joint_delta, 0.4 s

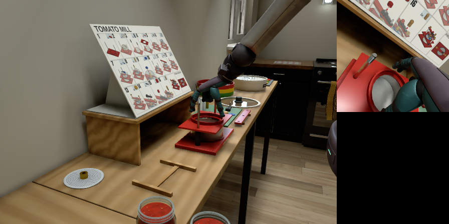R joints 0 24 -18 115 68 12 -72, 535 -98 119, 0 -2 -100, 99 -10 1, 96, tips 15 -13 123, 24 106 124, 6 106 125, -10 40 68, -21 38 63. Torso joints 707. Base. Camera 229 794 395, 44 -85 -29, -89 -46 0

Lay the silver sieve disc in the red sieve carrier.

R274471338494322532751470t500518501i500476501m500479500r500500498l500501496 B500500500
